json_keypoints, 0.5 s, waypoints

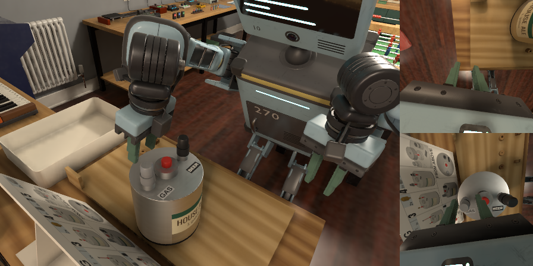R 623 -141 1082, 2 -22 -98, -100 -7 0, 42. L 476 185 1076, 0 0 -100, -27 -96 0, 30. Base. Camera 889 169 1432, -67 -43 -61, -57 82 5
{"right": {"points": [620.1, -114.6, 1199.0, 653.5, -138.8, 1082.1, 591.6, -143.3, 1081.8]}, "left": {"points": [476.0, 185.1, 1195.8, 469.5, 161.5, 1075.8, 483.0, 209.4, 1075.9]}, "base": [0.0, 0.0, 0.000]}

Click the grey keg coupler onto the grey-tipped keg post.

{"right": {"points": [553.2, -268.4, 1217.4, 585.6, -266.8, 1097.8, 526.0, -284.6, 1097.6]}, "left": {"points": [476.1, 183.5, 1195.9, 469.6, 160.1, 1075.8, 483.2, 208.1, 1076.0]}, "base": [-0.2, -0.2, 0.000]}
